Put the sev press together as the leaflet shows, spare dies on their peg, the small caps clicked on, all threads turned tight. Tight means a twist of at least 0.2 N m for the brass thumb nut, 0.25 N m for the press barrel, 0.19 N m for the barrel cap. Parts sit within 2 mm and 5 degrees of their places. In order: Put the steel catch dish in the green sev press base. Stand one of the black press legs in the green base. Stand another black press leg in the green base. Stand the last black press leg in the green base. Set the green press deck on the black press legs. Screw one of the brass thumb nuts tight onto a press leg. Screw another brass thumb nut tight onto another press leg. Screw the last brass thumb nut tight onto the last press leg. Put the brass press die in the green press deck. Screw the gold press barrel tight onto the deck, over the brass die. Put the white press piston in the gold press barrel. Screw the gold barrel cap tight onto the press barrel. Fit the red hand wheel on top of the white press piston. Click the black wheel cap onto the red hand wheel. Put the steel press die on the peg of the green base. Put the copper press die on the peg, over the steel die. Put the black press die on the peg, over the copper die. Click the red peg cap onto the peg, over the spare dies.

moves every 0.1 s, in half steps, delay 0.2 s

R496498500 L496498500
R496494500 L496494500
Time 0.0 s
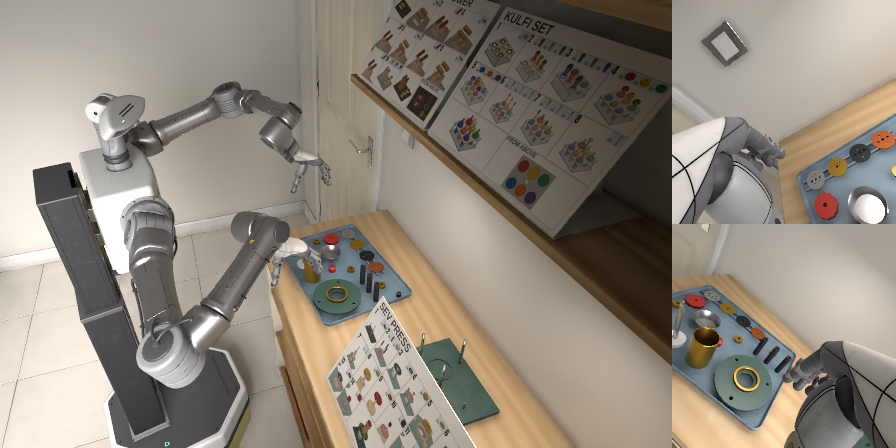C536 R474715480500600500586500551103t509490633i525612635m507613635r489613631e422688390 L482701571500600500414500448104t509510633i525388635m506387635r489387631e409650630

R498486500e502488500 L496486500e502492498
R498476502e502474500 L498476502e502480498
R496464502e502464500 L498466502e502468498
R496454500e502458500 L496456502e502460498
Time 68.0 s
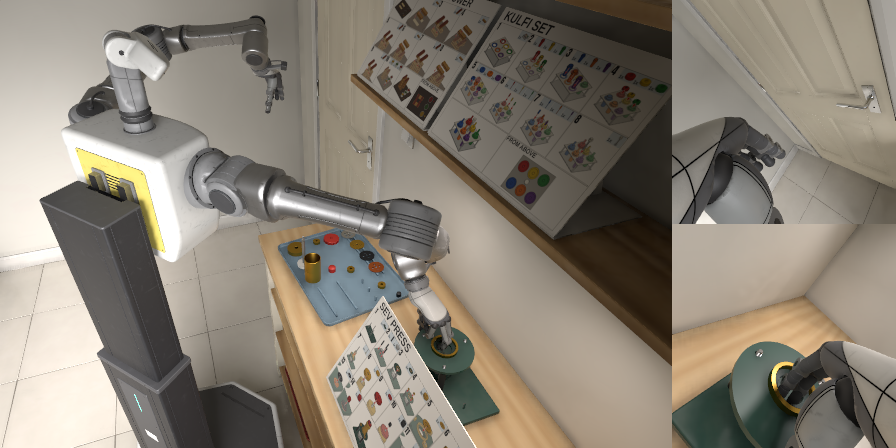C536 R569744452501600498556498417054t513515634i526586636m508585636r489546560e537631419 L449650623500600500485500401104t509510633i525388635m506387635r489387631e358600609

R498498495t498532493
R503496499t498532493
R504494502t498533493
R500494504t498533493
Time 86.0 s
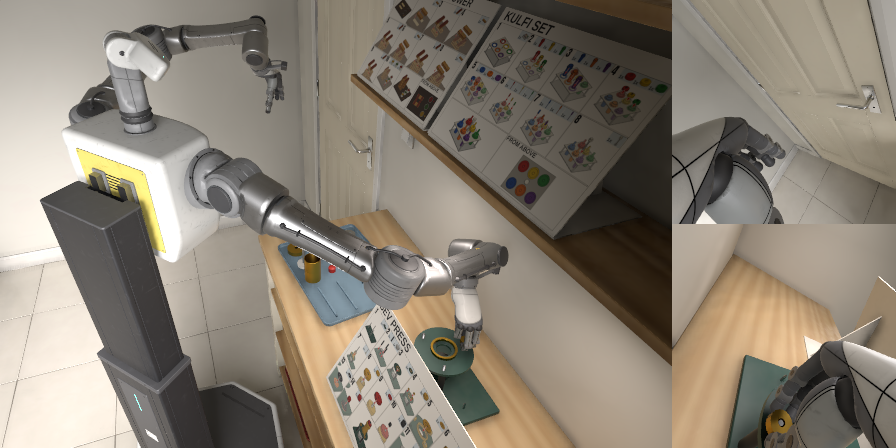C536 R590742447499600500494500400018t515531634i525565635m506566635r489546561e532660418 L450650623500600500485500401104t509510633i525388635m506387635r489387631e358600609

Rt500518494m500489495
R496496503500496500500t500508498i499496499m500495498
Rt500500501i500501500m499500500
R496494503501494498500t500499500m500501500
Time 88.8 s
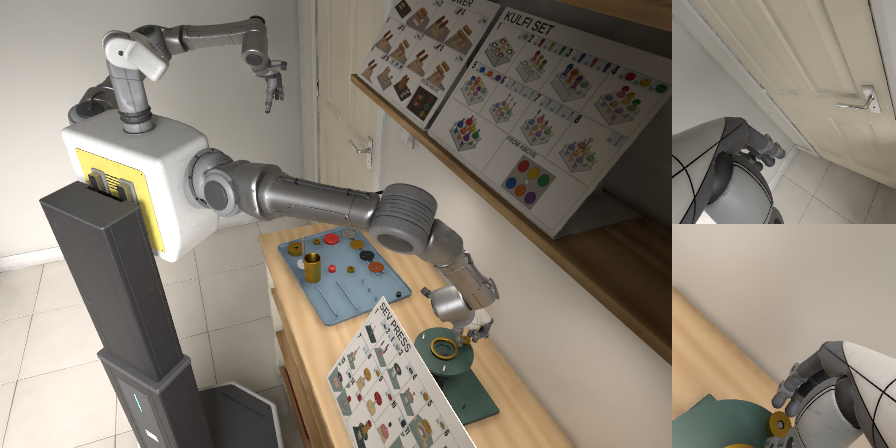C536 R591742448500600500586500551029t515527634i526572636m506573636r489543571e532619410 L449650623500600500485500401104t509510633i525388635m506387635r489387631e358600609

hold
Rt501503500
hold
R492498498t501503499
R490498497
hold
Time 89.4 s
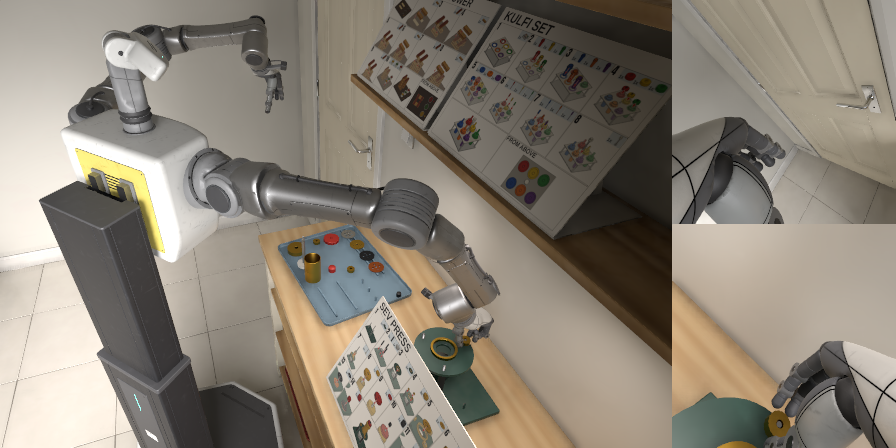C536 R590742448500600500585500552028t515528635i526572636m506573636r489543571e533618412 L449650623500600500485500401104t509510633i525388635m506387635r489387631e358600609

hold
hold
R491498500500502500500t500499500i500496500m501496500
R491498500500504500500i500494500m501494500
R494498499500506500500i500494500m500494500
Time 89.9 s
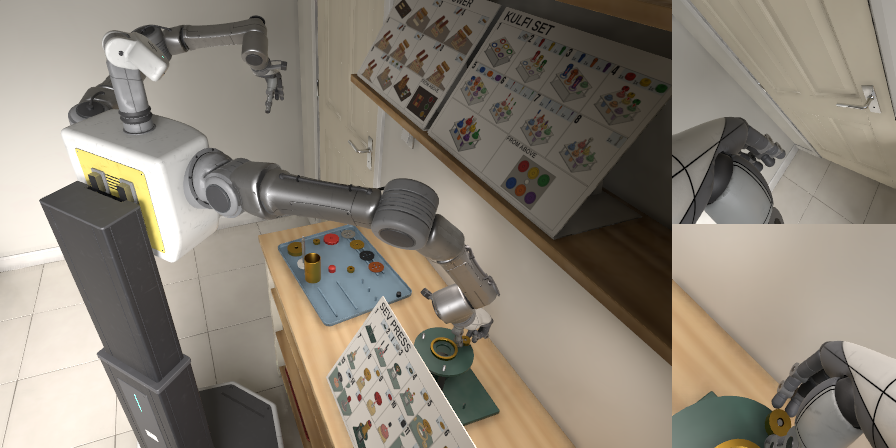C536 R590742447500600500585500552027t515529634i526572636m506573636r489543571e533617412 L449650623500600500485500401104t509510633i525388635m506387635r489387631e358600609

R494498499501506498500i500494500m500494500
R494498499501504498500i500494499m500499499
R490500497500506500500i500494499
R487504502500510500500t500507499m500494498r500500499e487524473
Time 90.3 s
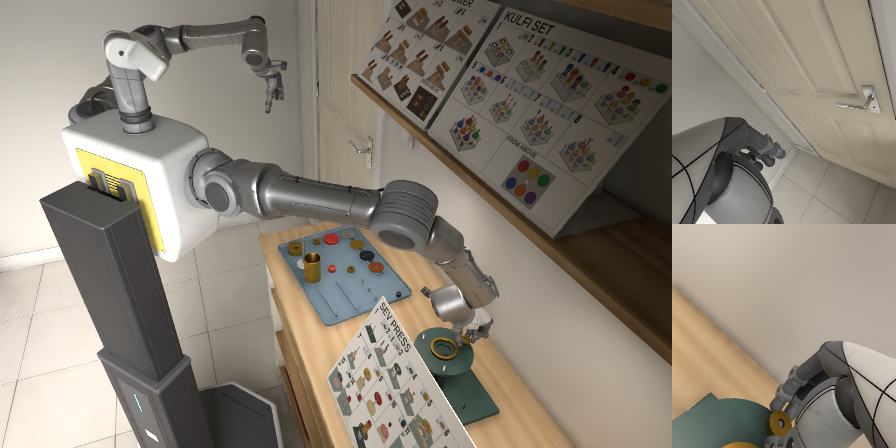C536 R590742448499600500587501550022t515529634i526566636m507567636r489543571e532618410 L449650623500600500485500401104t509510633i525388635m506387635r489387631e358600609

R489500499500514500500t501515496i498492497m499490496r500500497e480534457
R492496494500518500500t502520494i498491496m499487495e478534456
R495494493500520500500t501518494m499486494r500500497e483526468
R496494495501520498500t501517495r500500497e490520481
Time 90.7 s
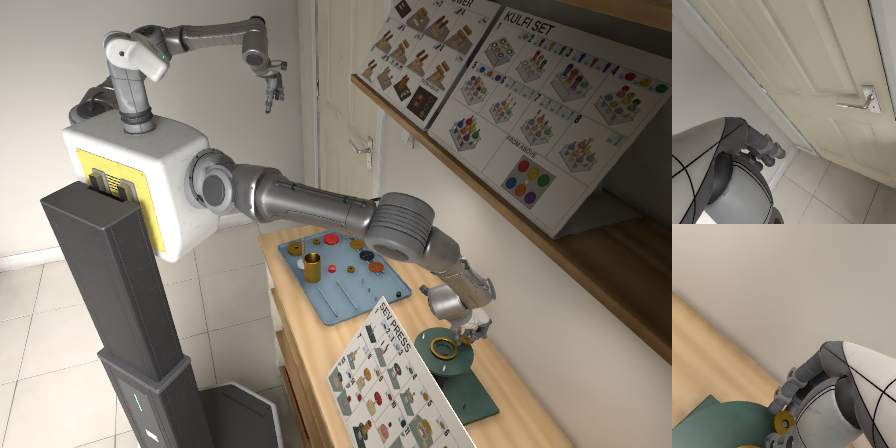C536 R590743448499600500590501544017t515531634i526562635m507568636r489544570e530622405 L449650623500600500485500401104t509510633i525388635m506387635r489387631e358601609

R496494495499518497500t501516495r500500497
R496494495498518499500t501516495r500500497
R494494494498518499500t501517495r500501497
R494494494500518500500t500517495r500501497
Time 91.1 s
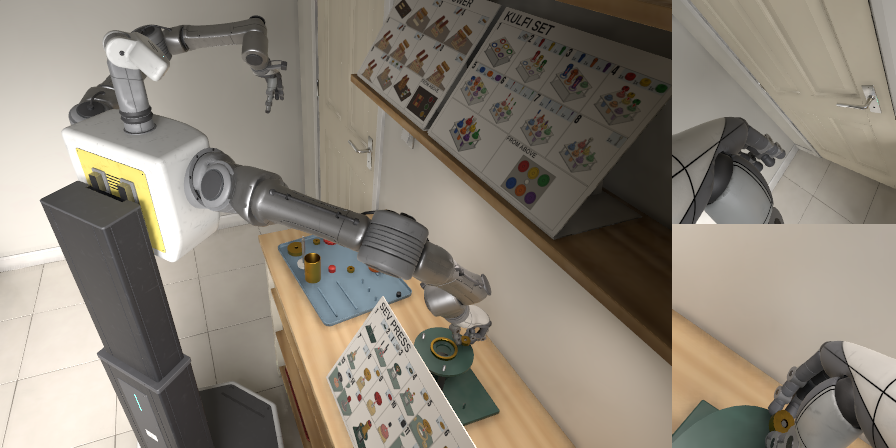C536 R590743448500600501595500532016t516532633i526562635m507568636r489544566e526626399 L449650623500600500485500401104t509510633i525388635m506387635r489387631e358600609

R495494493500520500500t500517495r500501497
R495494493498524499500t500516495
R494496494498550499500t500516495r500501498
R494496494500580500500t500516495e502558505
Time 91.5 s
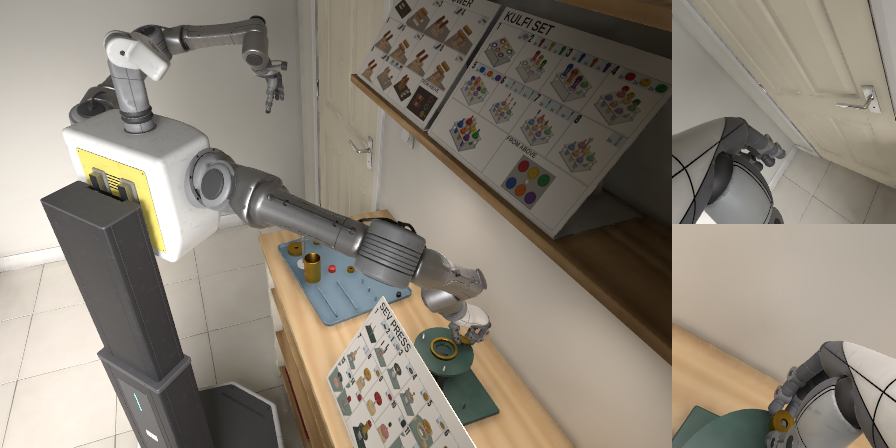C536 R590743448500600501598500519016t516533633i526563635m507568636r489545562e525629397 L450650623500600500485500401104t509510633i525388635m506387635r489387631e358600609

R495494493500598500500t500516495r500502499
R494494494497602501500t500516495m499485494
R494494494497602501500t500516495
R491494495497602501500t500516495
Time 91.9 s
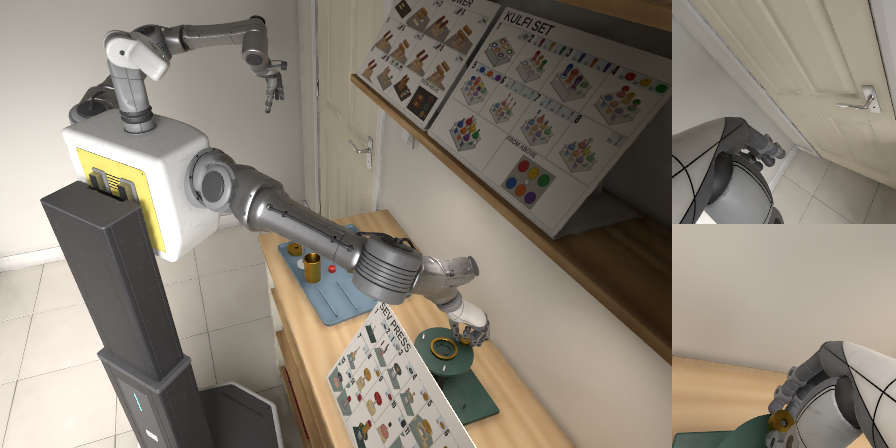C536 R590743448500600501596500471016t516533633i527563635m507568636r489546560e525638397 L449650623500600500485500401104t509510633i525388635m506387635r489387631e358600609

R491494495497602501500t500516495e518580560
R491494495497602501500t500516495e517576566
R488494496497602501500t500517495e519564574
R488494498497594501500t500517494e524540574
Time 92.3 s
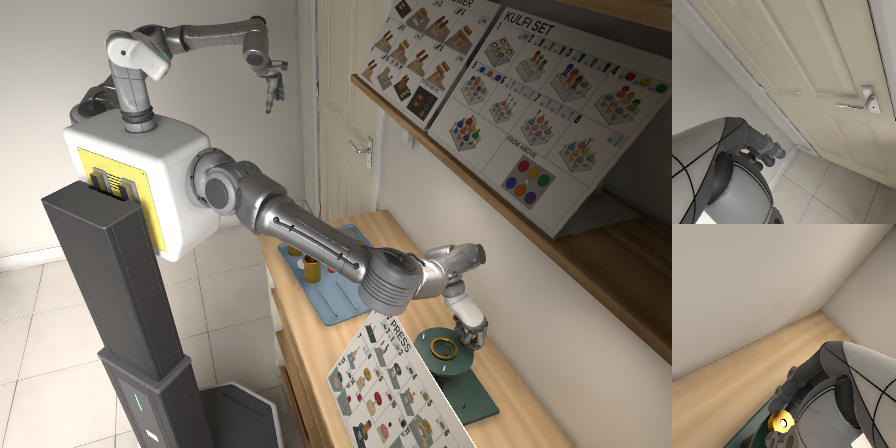C536 R590743448500600501553501415016t516532634i526563635m507567636r489547560e528653406 L450650623500600500485500401104t509510633i525388635m506387635r489387631e358600609

R488494501499560502500t500518494i498492497m499487494e517520552
R488494501499524502500t500518494e510510528
Rt500518495
Rt500518495
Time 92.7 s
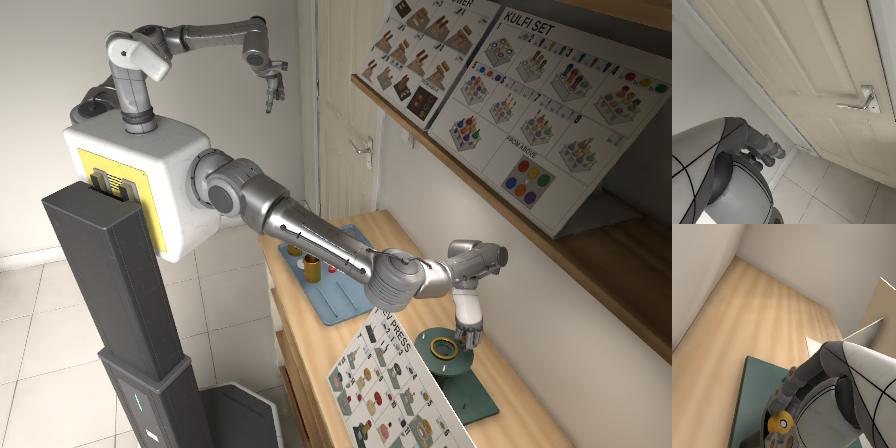C536 R590743447500600500495500400016t516532633i526562635m507567636r489547560e531662417 L450650623500600500485500401104t509510633i525388635m506387635r489387631e358600609

R494496499500500500500t500518495
Rt500518495i498493498
R493494501t500518494
Rt500518494
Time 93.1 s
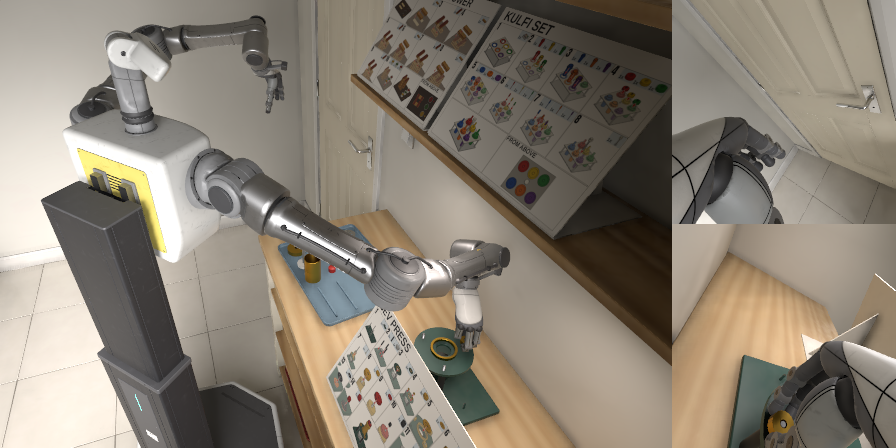C536 R591743447500600500493500400016t515531634i526562635m507567636r489547560e532662418 L450650623500600500485500401104t509510633i525388635m506387635r489387631e357600609

Rt500518494
R496496498t500518494
Rt499518494
Rt499519494
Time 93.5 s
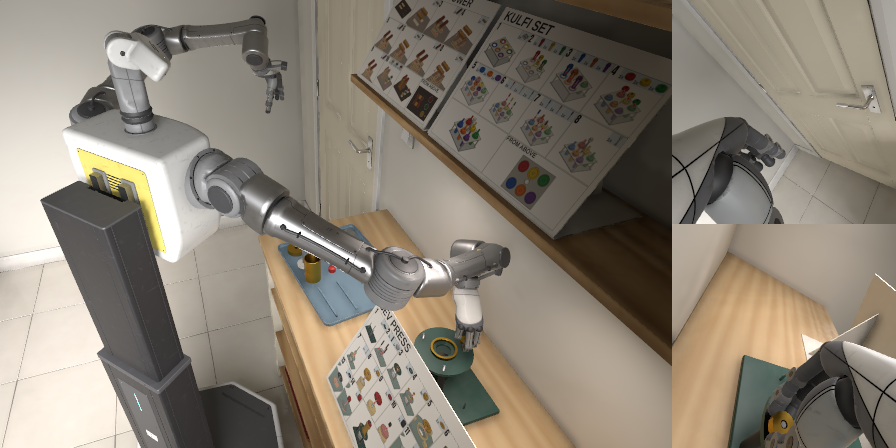C536 R591743447500600500493500400016t515532634i526562635m507567636r489547560e532662419 L450650623500600500485500401104t509510633i525388635m506387635r489387631e358600609

Rt499519494
R496496498t499519494
Rt499519494
Rt499519494i498495498
Rt499519494
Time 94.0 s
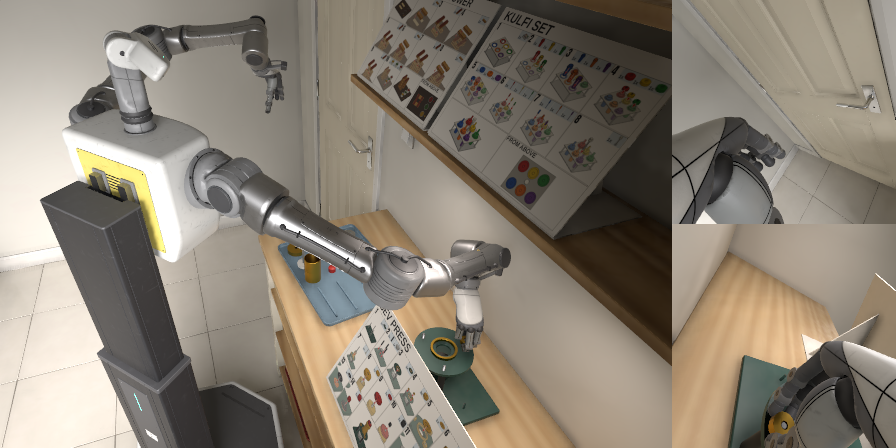C536 R591743447500600500493500400016t515531634i526561635m507566635r489547560e532662419 L449650623500600500485500401104t509510633i525388635m506387635r489387631e358600609

Rt499516495i499496498m500489495
R493496501500498500500t500507498i500498499m500496498
R486494504500496500500t500499500i501500500m499500500
R486492504500494500500m499501500
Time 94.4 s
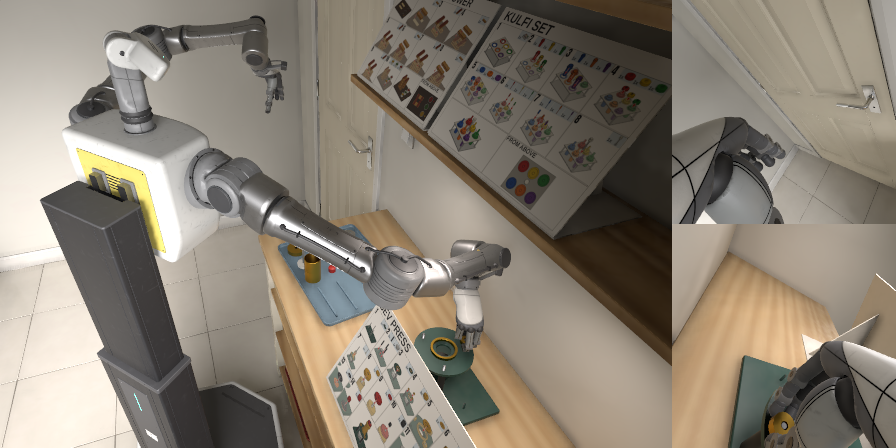C536 R591743447500600500493500400017t515531634i525561635m507566635r489547560e532662419 L449650623500600500485500401104t509510633i525388635m506387635r489387631e358600609

R489494503500488500500t500499500i499500500
R495494502500458500500m500501500
R496492500500418500500t500498500i499500499m500502500
R496492500501392498500t499497500i500501499m500504500e486438438
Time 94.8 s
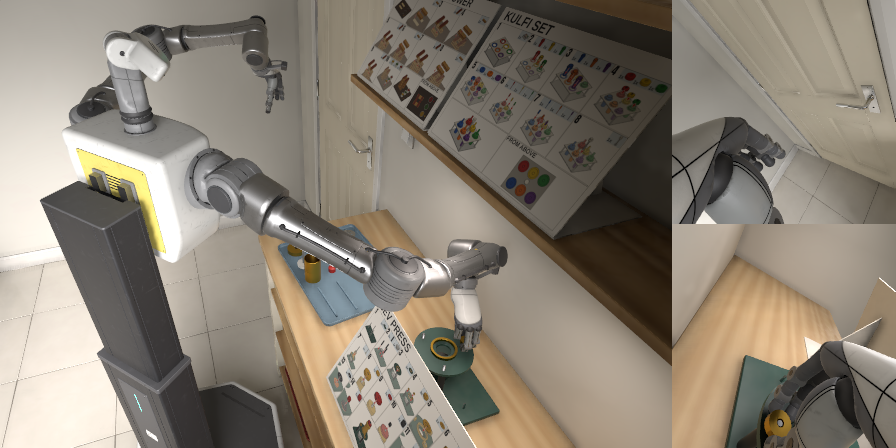C536 R590743447500600500500500400021t515529634i526565636m506567636r489547560e531661417 L450650623500600500485500401104t509510633i525388635m506387635r489387631e358600609

R496492500501386498500t499497500e485426440
R496494503503386499500t500499500e486420450
R496496503502386501500t500501500i499499499
R496498503502386501500t500502500i499498499
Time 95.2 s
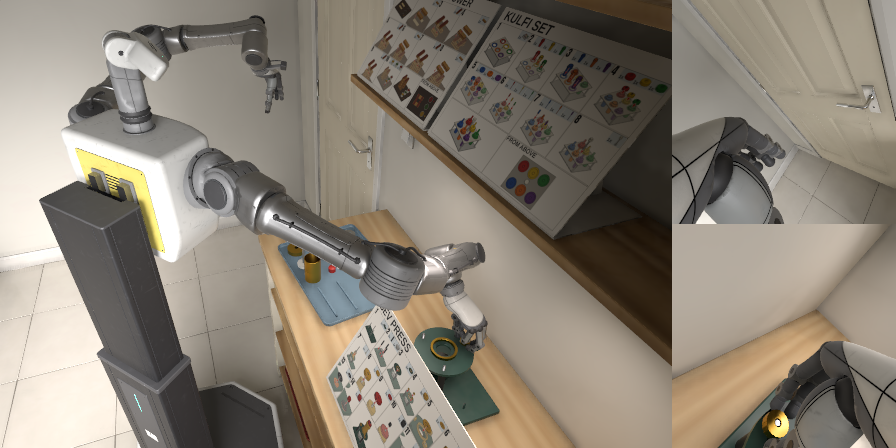C536 R590742447500600499567499426027t515526634i526568635m506571636r489547560e529649406 L449650623500600500485500401104t509510633i525388635m506387635r489387631e358600609

R496498503503386499500t500503500
R496498500503396499500
R494500499502408501500i500497499
R494500499502422501500
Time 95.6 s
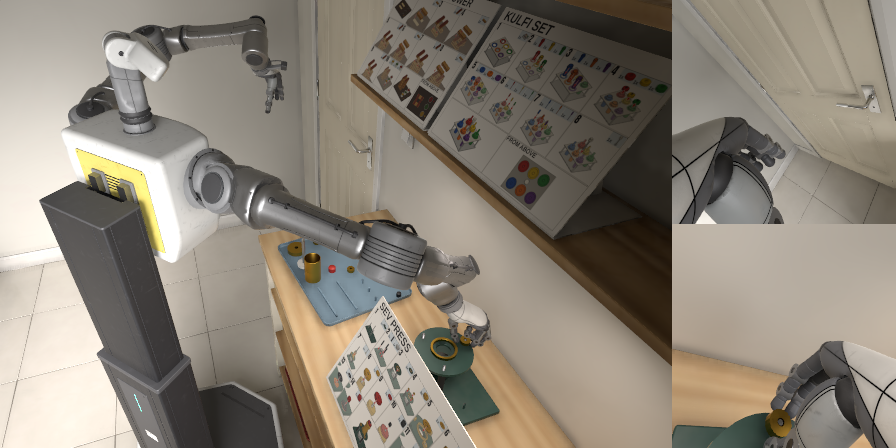C536 R590742448500600499600500497025t515528634i526568635m506571636r489547560e527631400 L449650623500600500485500401104t509510633i525388635m506387635r489387631e358601609

R497496496503450499500i500496499
Rt500498500
Rt500498500i499497500
hold
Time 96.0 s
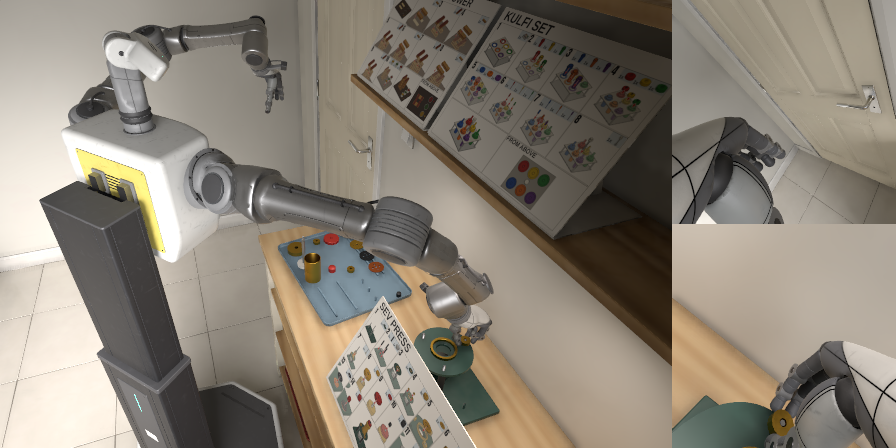C536 R590743448500600499591501541023t515530634i526567634m506571636r489547560e529622404 L449650623500600500485500401104t509510633i525388635m506387635r489387631e358601609

Rt500500501i499501501m501498500r500496511
R495498497501502498500t500503501i500502500m501494500
R495498497501504498500r500498509
R494498499500506500500t501505500m500494500
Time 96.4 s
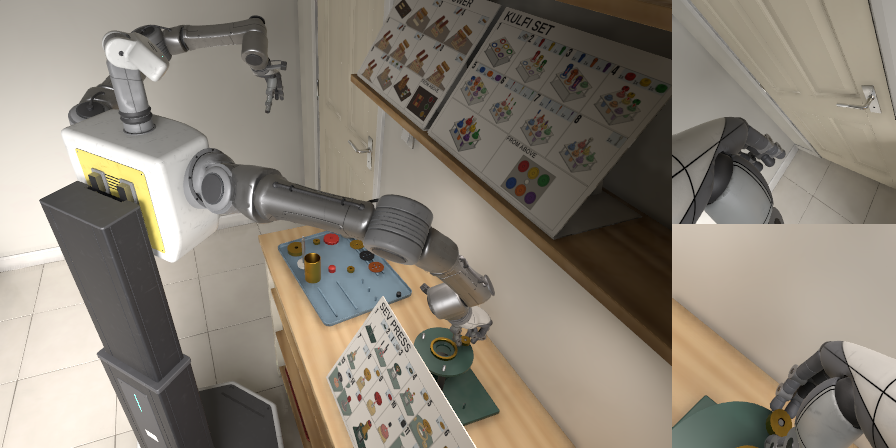C536 R590742448500600500591500541023t515529634i526568636m507570636r489544566e529621405 L449650623500600500485500401104t509510633i525388635m506387635r489387631e358600609

Rt500501500i500499500m499498499
R496498500500504500500t501509498i499495499m499494497r500500499
R494498499500512500500t501517495i498491498m499491495r500500497
R493498501500548500500t502522493i498490497m500489495
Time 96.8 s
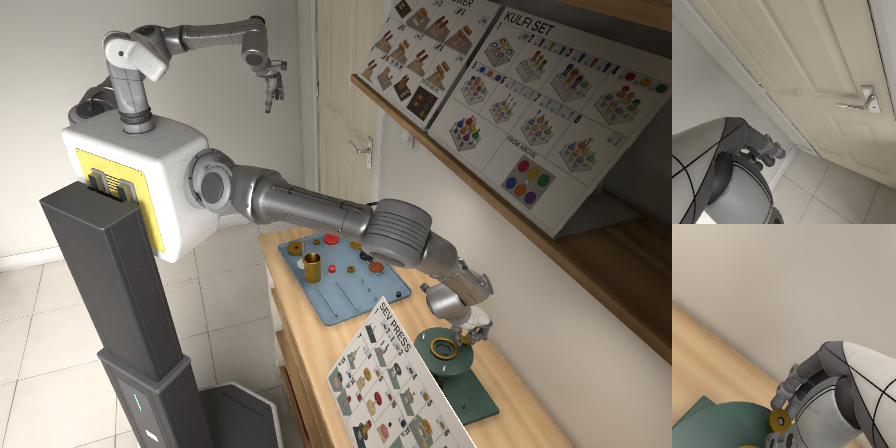C536 R590743447500600500592500538021t515531635i526569635m507568636r489543571e529622404 L449650623500600500485500401104t509510633i525388635m506387635r489387631e358600609

R494498499500588500500t502521493r500500497e484566466
R496496498501610498500t502521493i499489497m500489496r500500497
R497496501498614499500t501520493r500500497
R497496501498614499500t501520493r500500497
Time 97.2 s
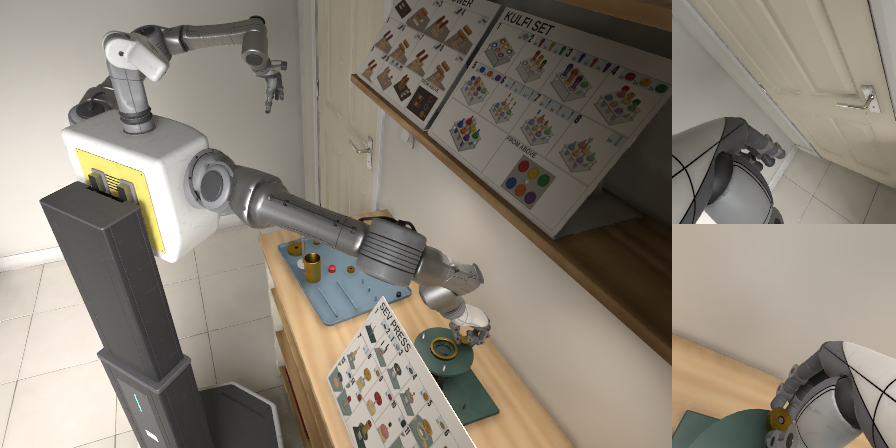C536 R590743447499600501600501497017t516534634i526568635m507566635r489543568e526628399 L449650623500600500485500401104t509510633i525388635m506387635r489387631e358601609

R497496501498614499500t501521493r500501497
R497496501498614499500t501521493r500501497
R496496500499614502500t501522493i498491497r500501497
R496496500499614502500t501522493r500501498
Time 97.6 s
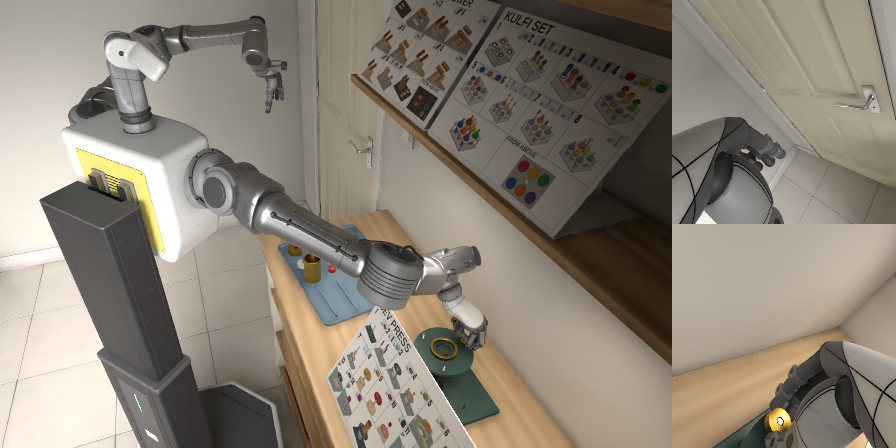C536 R590743447500600501567500426017t516533634i526567635m507566635r489544564e527645403 L449650623500600500485500401104t509510633i525388635m506387635r489387631e358601609

R497496501497606501500t501522493r500501498e516570576
R496496500497568501500t501522493r500502499
R496496500t501522493
R496496498500504500500t501518494i498492497m499492496
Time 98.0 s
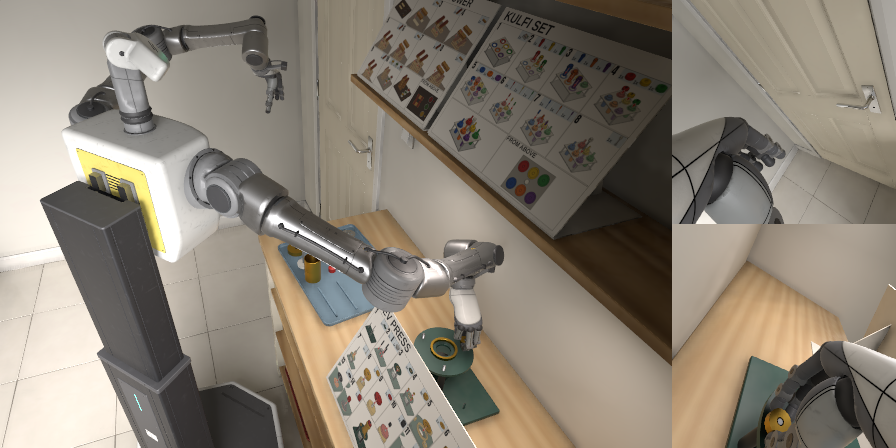C536 R589743447500600500498500400017t516533634i526567635m507566635r489545561e531660416 L449650623500600500485500401104t509510633i525388635m506387635r489387631e358600609

Rt500515495i498493498m499493497
Rt500512497i499495499m500495498
Rt500504499i500498499m500498499
R496496500498496499500t500501500i501500500m501500500
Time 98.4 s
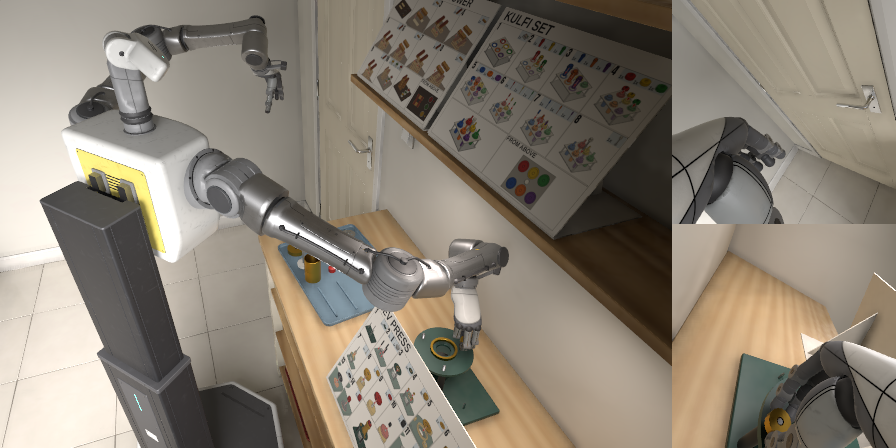C536 R590743447500600500493500400018t516532634i526567635m507565635r489547560e531662418 L449650623500600500485500401104t509510633i525388635m506387635r489387631e358600609

R496496500500492500500t500499500m500501500
R496496498500484500500i500501500
R498494499501450498500t500499500m500501500
R498494499501414498500t500498500i499503500m500503500
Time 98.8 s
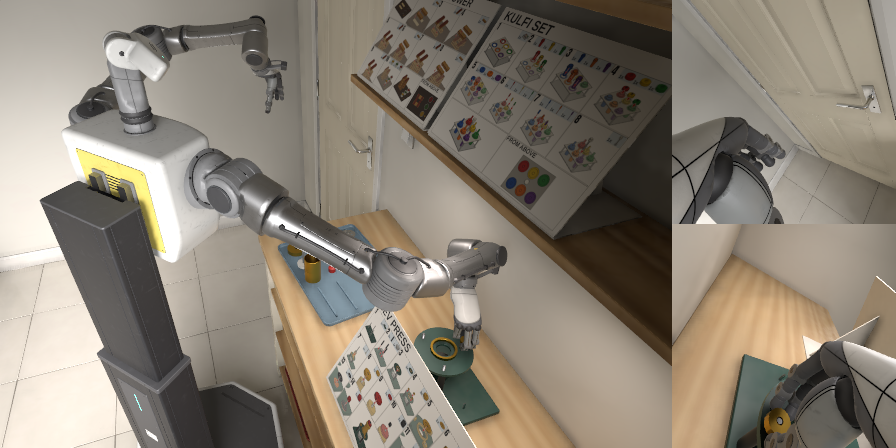C536 R589743447500600500497500400021t515531634i527569636m507567636r489547560e531662418 L449650623500600500485500401104t509510633i525388635m506387635r489387631e358601609

R496492498500394500500t499496500i500504500m500504500e486436438
R496492498500388500500i500503500m500504500e481432438
R496494498502388501500t500498500m500502500r500499501
R496496500502388501500t500501500m500502500r500498505
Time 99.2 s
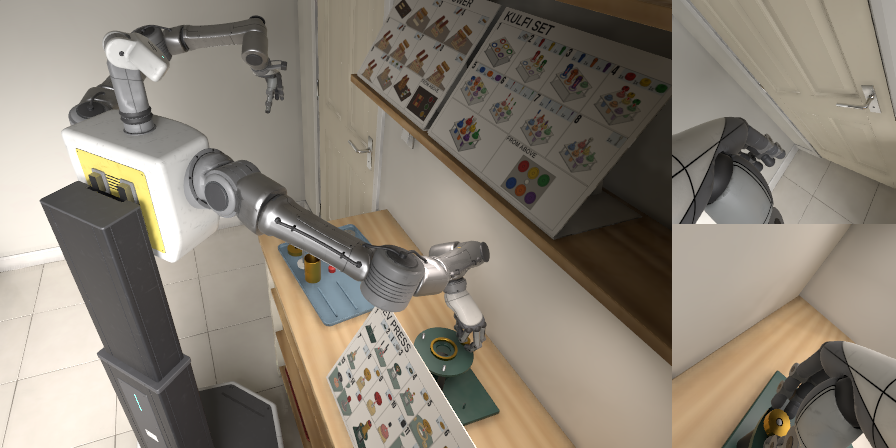C536 R590742447500600499554499416027t515528634i526572636m507571636r489547560e530653409 L449650623500600500485500401104t509510633i525388635m506387635r489387631e358601609

R497498501503388499500r500497507
R497498501503388499500r500498507
R496500498503394499500t500501500r500499506
R494502499504400502500
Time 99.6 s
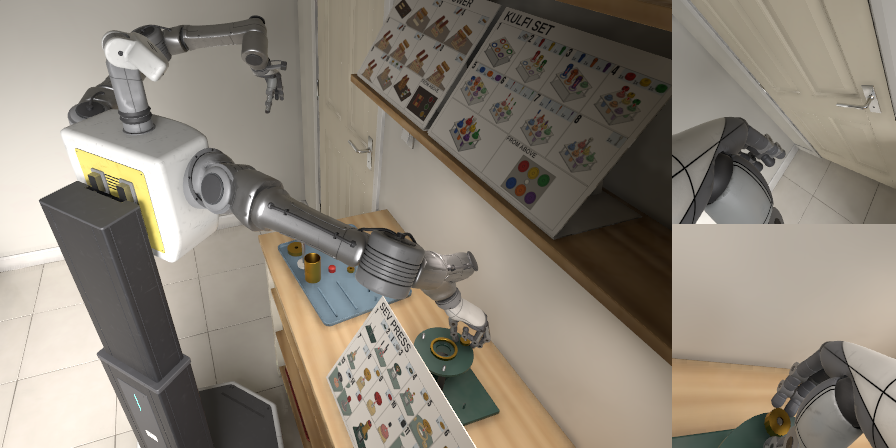C536 R589742447500600499598500480029t515528634i526573635m507573636r489544566e526636399 L449650623500600500485500401104t509510633i525388635m506387635r489387631e358600609

R497498496503430499500t500499500
Rt499495500m500499499
R500494496503494499500t499495500
hold
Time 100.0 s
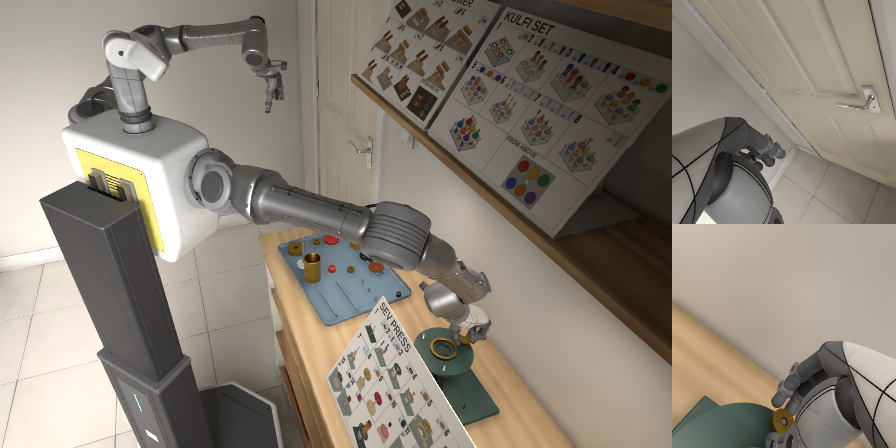C536 R589743448500600499592500539026t515531634i526573635m507574636r489544571e528623403 L449650623500600500485500401104t509510633i525388635m506387635r489387631e358600609

hold
Rt499497501i499499500e498512495
R496498500500504500500t500502501i499495500m500496500
R494498499500506500500t501503500
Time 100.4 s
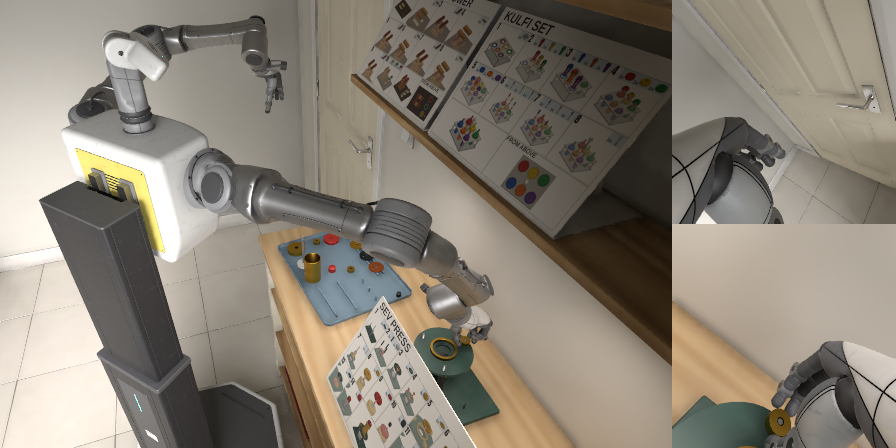C536 R590742447500600500592500539027t515529634i526573635m507573635r489544571e529622404 L449650623500600500485500401104t509510633i525388635m506387635r489387631e358600609

R494498499501506498500t501504500i500495500m500496500
R496496500501504498500t500499500i500495500m500495500
R496498500500512500500t500501500i500499500m500499500
R494498499499548502500t501509498i499496498m499497498r500500499e492532485
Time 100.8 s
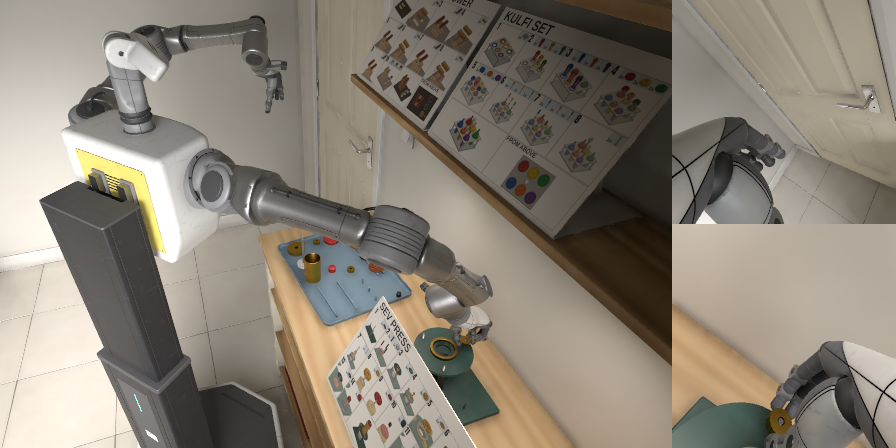C536 R590743447500600500593500536021t515531634i526568636m507569635r489544571e528624401 L449650623500600500485500401104t509510633i525388635m506387635r489387631e358601609

R494498499500586500500t502518495i499493497m499494497r500500497
R496496498499608497500t502520493i498489496m499489495e497574496
R496496498499612497500t501518494r500500497
R498494499498612499500t501518495i498489497m500489496r500500497
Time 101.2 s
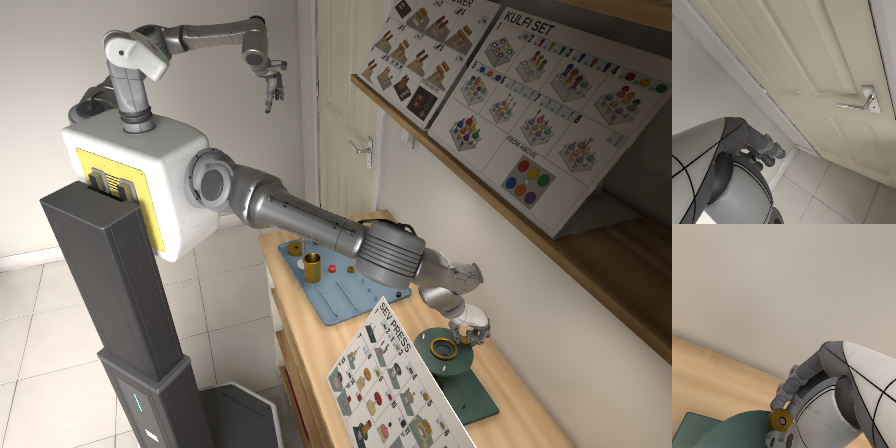C536 R590743448499600501600501496018t516534634i526567635m506569635r489544569e526630398 L449650623500600500485500401104t509510633i525388635m506387635r489387631e358600609

R496494498497612501500t501518494r500500497
R496496498497614501500t501519494r500501497e517594557
R495496497497614501500t501520493r500501497
R495494497498612499500t501520493r500501497
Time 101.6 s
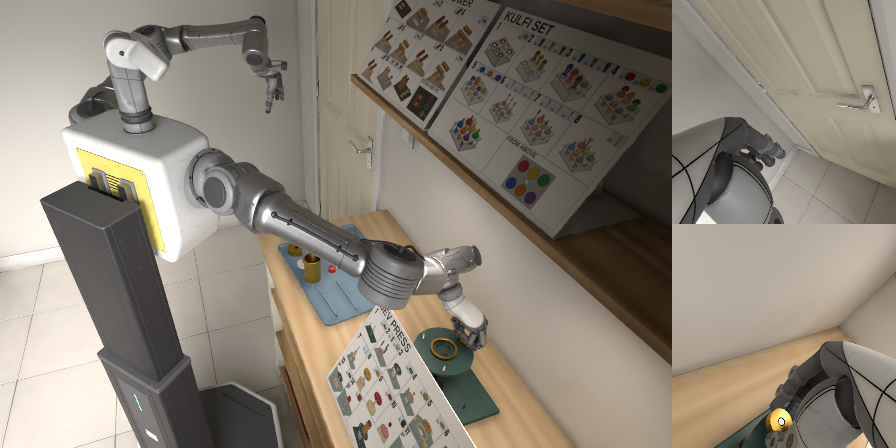C536 R590743447500600501567501426017t516533634i526566635m507568635r489544565e528645403 L450650623500600500485500401104t509510633i525388635m506387635r489387631e358600609

R495496497497604501500t501520493r500501497
R494496499499566502500t501520493m500491496
R494496499499526502500t501520493r500501498
Rt501520493r500501499
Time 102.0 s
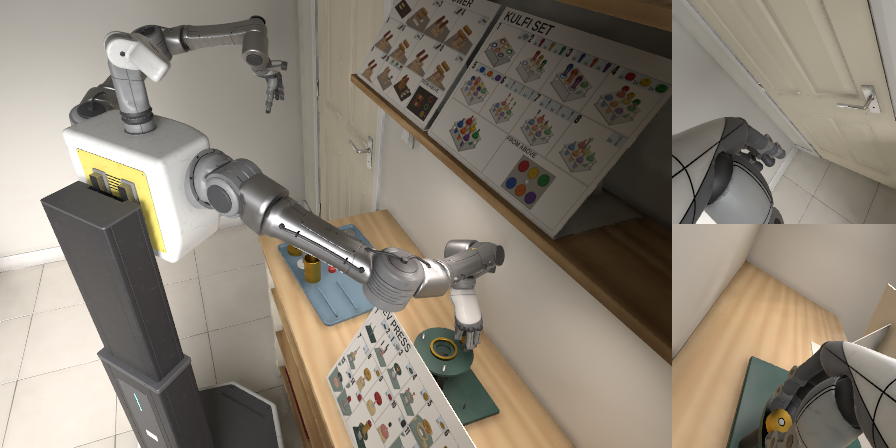C536 R590743447500600500497500400017t516533634i526566635m507567635r489545561e531660416 L450650623500600500485500401104t509510633i525388635m506387635r489387631e358601609

Rt501520494
R496496500500500500500t501520494
Rt501520494
Rt501520493
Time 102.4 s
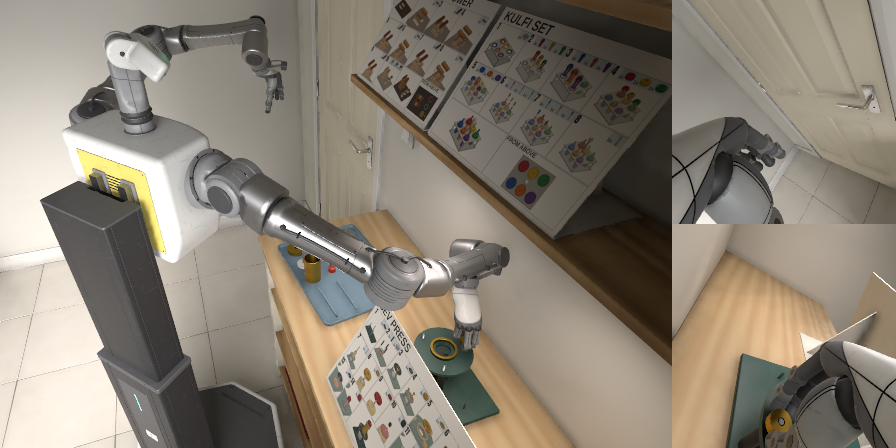C536 R590743447500600500492500400017t516533634i526566635m507567635r489546560e532662419 L449650623500600500485500401104t509510633i525388635m506387635r489387631e358600609

Rt501520493
Rt501517495i498492497m499492497
R494496499501496498500t500507498i499497499m500497499
R494494499501492498500t500499500i500501500m501500500
R494494499500490500500m500501500
R494496499500486500500t500499500
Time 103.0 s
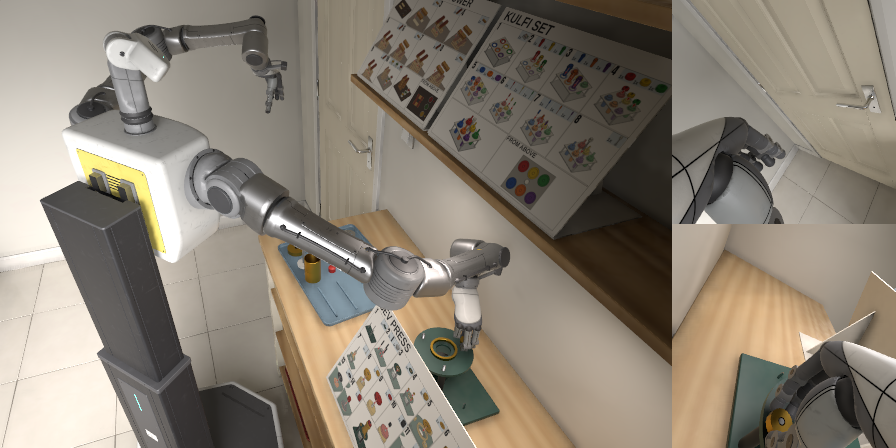C536 R590743447500600500491500400018t516533634i526566635m507568635r489546560e532662419 L449650623500600500485500401104t509510633i525388635m506387635r489387631e358601609

R496494498500460500500i500500499m500501500
R496494498500426500500t500498500i500501500m500502500
R496492498500404500500t500497500i500503500m500503500e487444443
R496492498501398498500e485436442
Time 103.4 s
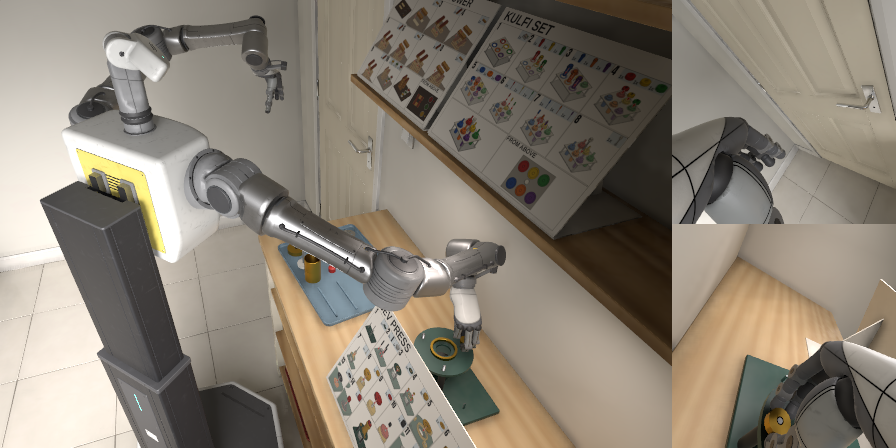C536 R590743447500600500505500400022t515530634i526568636m507569635r489546560e531660416 L449650623500600500485500401104t509510633i525388635m506387635r489387631e358601609

R498494499503398499500t500499500r500499502e486430450
R497496501502398501500t500501500i500502500r500499505
R496496500502398501500t500501500r500499506
R496496500500398500500r500499506
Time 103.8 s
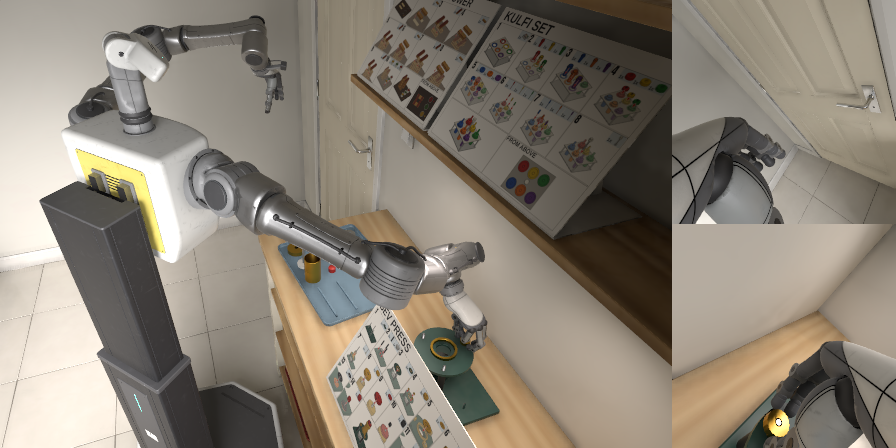C536 R590742447500600500567500426027t515528634i526571636m507572635r489546560e529647405 L449650623500600500485500401104t509510633i525388635m506387635r489387631e358601609

R496498500503398499500r500499505
R496500500503400499500r500499505
R495498497503424499500r500499503
R496496498503454499500
